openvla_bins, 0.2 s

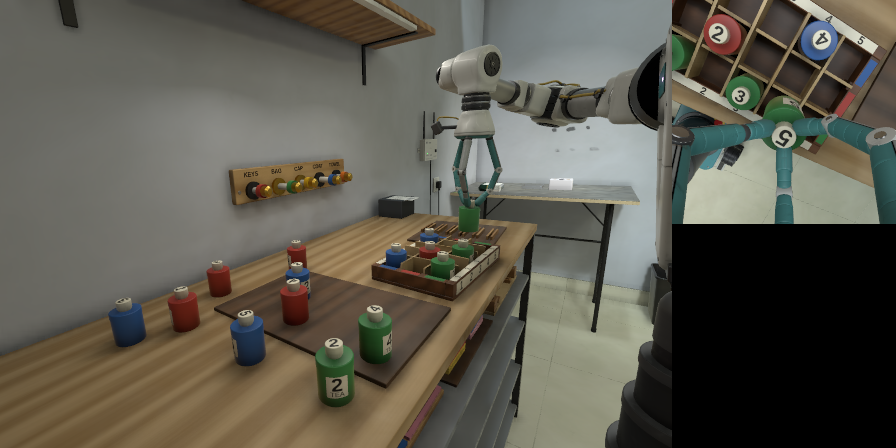R 316 -54 781, 4 97 24, 66 -21 72, 17, tips 0 -15 199, 13 8 199, -12 7 199. Base. Camera 303, -5 -97 -23

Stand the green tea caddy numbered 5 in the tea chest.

142 125 139 128 128 128 2 128 128 128 128 128 128 128 128 128 128 128 128
